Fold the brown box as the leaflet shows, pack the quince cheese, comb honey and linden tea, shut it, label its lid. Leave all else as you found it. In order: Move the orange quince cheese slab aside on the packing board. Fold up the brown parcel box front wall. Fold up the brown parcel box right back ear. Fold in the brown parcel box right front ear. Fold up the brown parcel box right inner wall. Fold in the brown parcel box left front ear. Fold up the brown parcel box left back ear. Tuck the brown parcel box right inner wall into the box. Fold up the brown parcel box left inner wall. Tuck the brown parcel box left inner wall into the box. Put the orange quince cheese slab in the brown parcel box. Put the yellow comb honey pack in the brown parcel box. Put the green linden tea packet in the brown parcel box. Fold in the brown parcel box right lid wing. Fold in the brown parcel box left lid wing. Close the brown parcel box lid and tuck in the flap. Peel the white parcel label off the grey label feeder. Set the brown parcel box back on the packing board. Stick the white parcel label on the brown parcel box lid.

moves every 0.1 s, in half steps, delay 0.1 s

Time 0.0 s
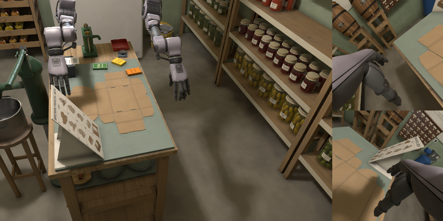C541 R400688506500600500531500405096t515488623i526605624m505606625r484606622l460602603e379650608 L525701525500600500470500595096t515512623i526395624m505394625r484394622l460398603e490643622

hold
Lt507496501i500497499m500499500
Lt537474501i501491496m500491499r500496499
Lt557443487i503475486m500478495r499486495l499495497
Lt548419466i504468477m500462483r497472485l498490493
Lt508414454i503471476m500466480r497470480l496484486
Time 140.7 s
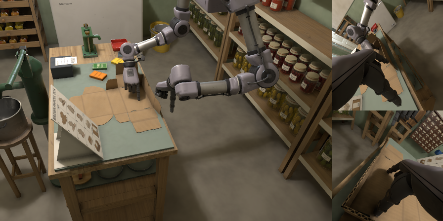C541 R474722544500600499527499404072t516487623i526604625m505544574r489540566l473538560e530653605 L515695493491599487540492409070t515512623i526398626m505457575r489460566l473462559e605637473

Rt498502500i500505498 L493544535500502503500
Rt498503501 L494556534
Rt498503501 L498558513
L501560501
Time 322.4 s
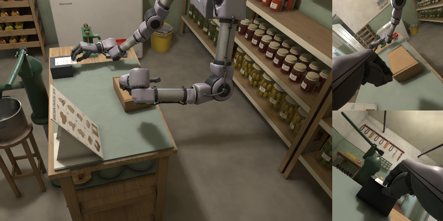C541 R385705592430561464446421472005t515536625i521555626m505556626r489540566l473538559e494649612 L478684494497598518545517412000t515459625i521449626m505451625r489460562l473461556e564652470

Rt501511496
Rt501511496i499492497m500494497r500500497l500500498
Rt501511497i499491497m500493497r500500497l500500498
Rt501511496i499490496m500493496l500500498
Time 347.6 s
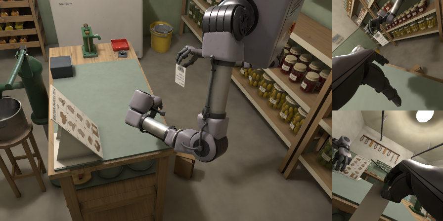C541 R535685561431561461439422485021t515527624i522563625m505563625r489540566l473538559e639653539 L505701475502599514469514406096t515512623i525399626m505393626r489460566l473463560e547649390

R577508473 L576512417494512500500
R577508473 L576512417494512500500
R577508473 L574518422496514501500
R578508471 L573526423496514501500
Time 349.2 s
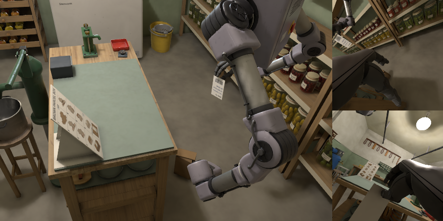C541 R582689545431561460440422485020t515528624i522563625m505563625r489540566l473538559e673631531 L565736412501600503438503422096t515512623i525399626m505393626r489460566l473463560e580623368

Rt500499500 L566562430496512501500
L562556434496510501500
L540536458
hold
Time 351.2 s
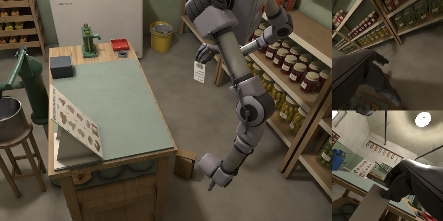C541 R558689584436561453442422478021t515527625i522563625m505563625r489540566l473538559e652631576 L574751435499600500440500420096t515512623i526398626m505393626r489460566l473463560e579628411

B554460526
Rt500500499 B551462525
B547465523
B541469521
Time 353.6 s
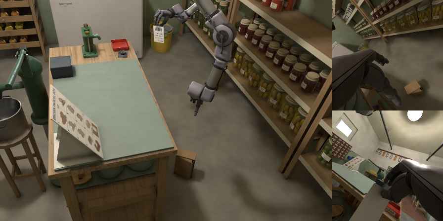C541 R498689691456561434453422460020t515528624i522563625m505563625r489540566l473538559e588631715 L563751556499600500470499405096t515512623i526398626m505393626r489460566l473463560e575628535

Rt500499500 L501500499 B515467514
B511476511
B507486507
hold
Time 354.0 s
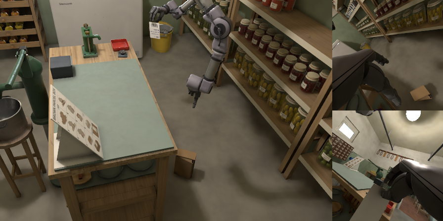C541 R491689703459561432454422458021t515527624i522563625m505563625r489540566l473538559e579631733 L562751571499600500473499404096t515512623i526398626m505393626r489460566l473463560e574628552

hold
hold
hold
hold
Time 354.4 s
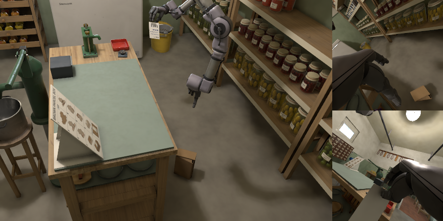C541 R491690703459561432454422458021t515527624i522563625m505563625r489540566l473538559e578631734 L562751571499600500474499404096t515512623i526398625m505393626r489460566l473463560e574628554

hold
hold
hold
hold
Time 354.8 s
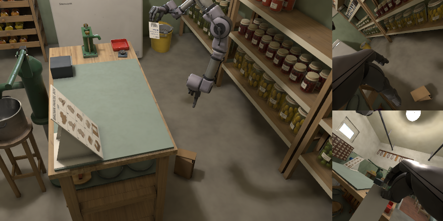C541 R491689703459561432454422458021t515527624i522563625m505563625r489540566l473538559e578631734 L562751571499600500474499404096t515512623i526398625m505393626r489460566l473463560e574628554

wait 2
Lr500501502
Rt500501500 Lr500501518l501502508
Lr500485543l500496532
Lr497453551l494468547
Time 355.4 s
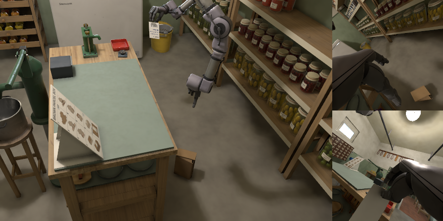C541 R491689703459561432454422458021t515527624i522563625m505563625r489540566l473538559e578631734 L562751571499600500474499404096t515512623i526398625m505393626r489462572l473463562e574628554

Lr495441534l487436532
Lr496456511
Lr498477499
Rt500499500 Lr499488498l498490495
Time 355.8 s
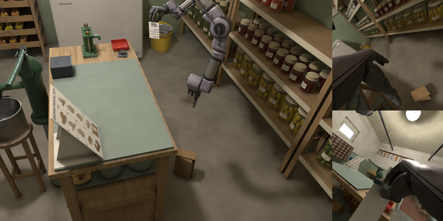C541 R491689703459561432454422458020t515528624i522563625m505563625r489540566l473538559e578631734 L562751571499600500474499404096t515512623i526397625m505393626r485405624l462408608e574628554

hold
R500504500t500499501 L500504500
R500510500e500510500 L500510500e500510500
R500518500e501518501 L500518500e501518499
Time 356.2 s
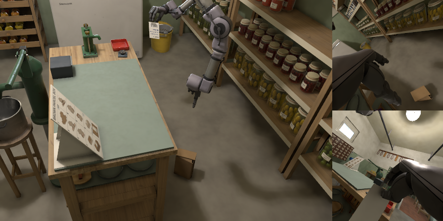C541 R491690703459561432454422458021t515527625i522563625m505563625r489540566l473538559e578631734 L562751571499600500474499404096t515512623i526397625m505393626r484394622l461401605e573628554

R500524500e501526501 L500524500e501524499
R500530500e501530501 L500530500e501530499
R500536500t500500499e500536500 L500536500e501536499
R500544500e500542500 L500544500e499544501
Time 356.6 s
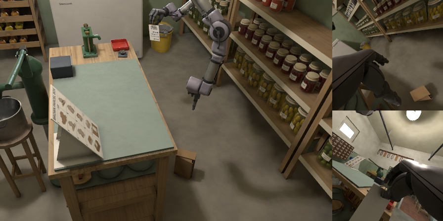C541 R491695703459561432454422458021t515527625i522563625m505563625r489540566l473538559e578636734 L562756571499600500474499404096t515512623i526397625m505393626r484393622l461401605e574633554

R500548500e497548497 L500548500e497548503
R500552500e494550494 L500552500e493552504
R500548500e497546497 L500548500e497546503
R500546500e500544500 L500546500e499546501
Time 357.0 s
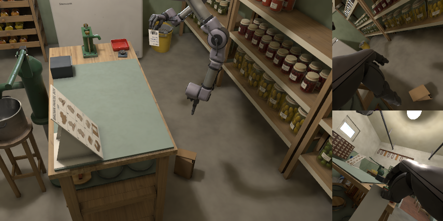C541 R491705703459561432454422458021t515527624i522563625m505563625r489540566l473538559e578646733 L562766571499600500474499404096t515512623i526397625m505393626r484393622l461401605e573643554

R500544500e500542500 L500542500e500542500
R500540500t500501500e501540501 L500540500e500540500
R500540500e501540501 L500540500e500540500
R500542500e500542500 L500542500e500542500
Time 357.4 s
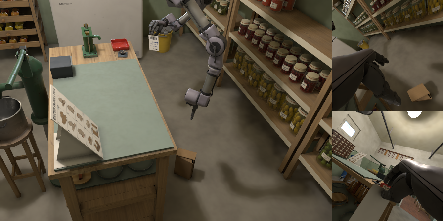C541 R491714703459561432454422458021t515527624i522563625m505563625r489540566l473538559e577655733 L562775571499600500474499404096t515512623i526397625m505393626r484393622l461400604e573652555

R500542500e500542500 L500542500e500542500
R500542500e500542500 L500542500e500542500
R500542500e501542501 L500542500e500542500
R500542500e500542500 L500542500e500542500
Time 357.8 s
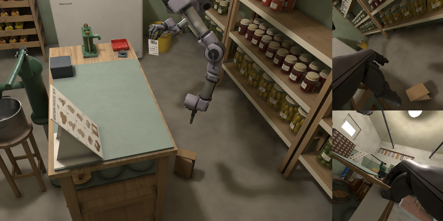C541 R491723703459561432454422458020t515528624i522563625m505563625r489540566l473538559e577664733 L562784571499600500474499404096t515512623i526397625m505393626r484393622l461400604e572661555

R500542500e500542500 L500542500e500542500
R500540500e501540501 L500540500e501540499
R500540500e501540501 L500540500e501540499
R500544500e500544500 L500544500e500544500
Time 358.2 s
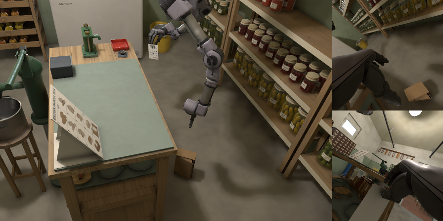C541 R491732703459561432454422458020t515528624i522563625m505563625r489540566l473538559e577673733 L562793571499600500474499404096t515512623i526397625m505393626r484393622l461400604e573670555

R500544500e500544500 L500544500e500544500
R500540500t500499500e501542501 L500542500e501542499
R500544500e500542500 L500544500e500544500
R500544500e500542500 L500542500e500542500
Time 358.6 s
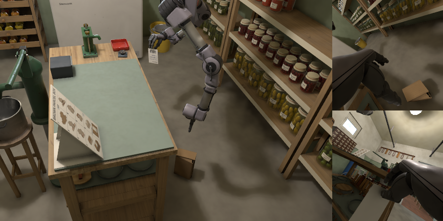C541 R491741703459561432454422458021t515528624i522563625m505563625r489540566l473538559e578682733 L562803571499600500474499404096t515512623i526396625m505393626r484393622l461400604e573679555

R500540500e500542500 L500540500e501540499
R500542500e500542500 L500542500e500542500
R500544500e500544500 L501544501e500544500
R500544500e500544500 L500544500e500544500
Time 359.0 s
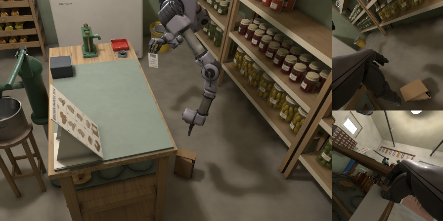C541 R491750703459561432454422458021t515527624i522563625m505563625r489540566l473538559e577691733 L562812571499600500474499404096t515512623i526396625m505393626r484393622l461400604e573688555

R500544500t500501500e500544500 L500544500e500544500
R500542500e501542501 L500542500e500542500
R500542500e500542500 L500542500e500542500
R500542500e500542500 L500542500e500542500
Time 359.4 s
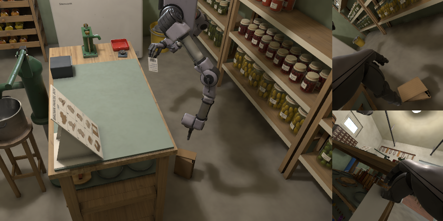C541 R491760703459561432454422458021t515528624i522563625m505563625r489540566l473538559e577700733 L562821571499600500474499404096t515512623i526396625m505393626r484393622l461399604e573698555

R500542500e500542500 L500544500e500542500
R500540500e501542501 L500542500e501542499
R500544500e501544501 L500542500e501544499
R500546500e500544500 L500544500e500544500
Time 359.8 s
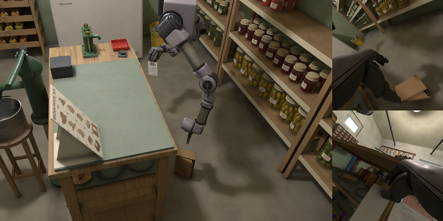C541 R491768703459561432454422458020t515528624i522563625m505563625r489540566l473538559e578709733 L562830571499600500474499404096t515512623i526396625m505393626r484393622l461399604e573707555

R500548500e499546499 L501546499e499546501
R500544500e500544500 L500544500e499544501
R500540500e501540501 L500540500e500540500
R500540500e501540501 L500542500e500542500
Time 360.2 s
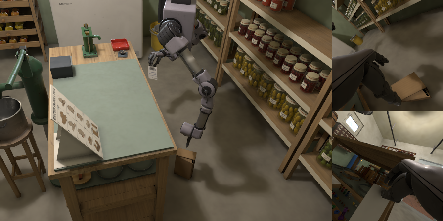C541 R491778703459561432454422458020t515528624i522563625m505563625r489540566l473538559e577719733 L562839571499600500474499404096t515512623i526396625m505393626r484393622l461399604e573716555

R500540500e501540501 L500540500e501540499
R500536500t500499500e504538504 L500536500e504536496
R500528500t500499501e504530507 L500528500e509528494
R500522500e504524504 L500522500e504522496
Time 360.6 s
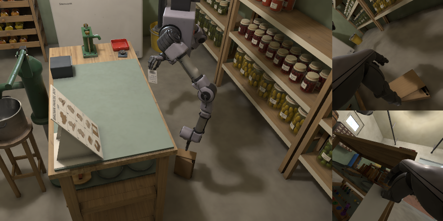C541 R491786703459561432454422458021t515528624i522563625m505563625r489540566l473538559e578727734 L562847571499600500474499404096t515512623i526396625m505393626r484393622l460399604e573724554

R500514500e501516501 L500514500e500516500
R500508500 L500508500
hold
Rt500500499
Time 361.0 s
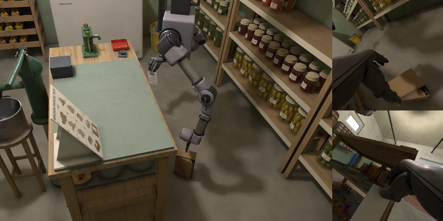C541 R491789703459561432454422458022t515527625i522563625m505563625r489540566l473538559e578730734 L562850571499600500474499404096t515512623i526396625m505393626r484393622l460399604e574727554

hold
hold
hold
hold
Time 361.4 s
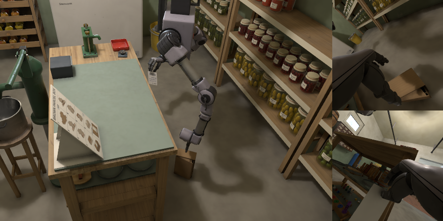C541 R491789703459561432454422458021t515527624i522563625m505563625r489540566l473538559e578731734 L562851571499600500474499404096t515512623i526396625m505393626r484393622l460399604e574728554

Rt500501500
hold
hold
hold
